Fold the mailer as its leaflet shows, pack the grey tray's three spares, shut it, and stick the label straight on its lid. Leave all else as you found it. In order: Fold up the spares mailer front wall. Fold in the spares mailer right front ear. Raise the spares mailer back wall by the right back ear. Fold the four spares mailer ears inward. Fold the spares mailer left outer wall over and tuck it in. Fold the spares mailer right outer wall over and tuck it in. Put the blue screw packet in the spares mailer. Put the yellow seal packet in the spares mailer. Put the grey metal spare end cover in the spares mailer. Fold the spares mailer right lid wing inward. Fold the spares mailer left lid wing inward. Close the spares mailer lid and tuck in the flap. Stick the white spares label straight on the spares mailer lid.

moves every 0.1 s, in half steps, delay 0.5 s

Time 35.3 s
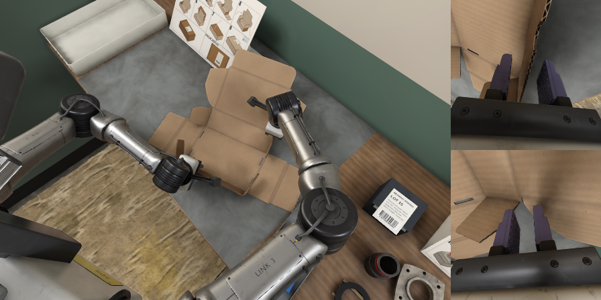C564 R543695366510598518545480587022e548630279 L475704335521589541459546421033e397662362

hold
hold
hold
R489492481502500499500
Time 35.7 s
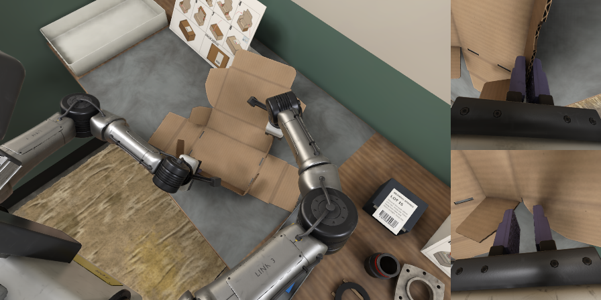C564 R543695366510598518545480587022e548630279 L475704335521589541459546421003e398662362

R478484464503500498500
R474484453505500497500e528478457
R475492450506500499500e526482458
R475500450506500499500
R475508450503500498500
R474514453
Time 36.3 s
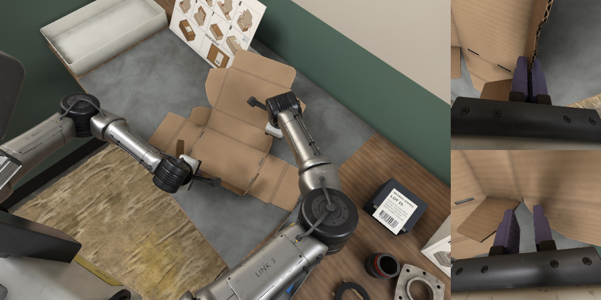C564 R541694364510598519545479587021e550629276 L475704335522589541459546421003e397662362

R476520456498500501500
R478520460486500508500
R478516464475500513500
R478510467468500517500
